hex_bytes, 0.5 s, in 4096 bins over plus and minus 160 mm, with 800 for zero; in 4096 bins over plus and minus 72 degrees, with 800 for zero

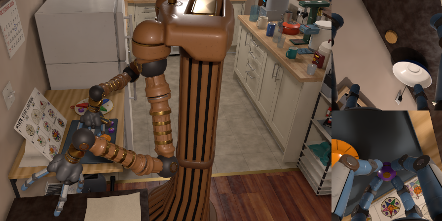R -425 1098 1395, -23 96 -14, -93 -26 -25, 31, tips 0 -25 178, 25 0 177, 0 26 178, -26 0 178. L -445 945 883, -53 85 -4, 76 50 41, 195, tips 0 110 179, 110 0 179, 0 -110 179, -110 0 179. Base. Camera 1192, 0 55 84, 100 0 0

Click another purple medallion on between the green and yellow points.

40B79A65F62B8047D5EAE8008008008008008008008008008008008007FE7FD807800800800000800800800800800800800800800800800800800800800
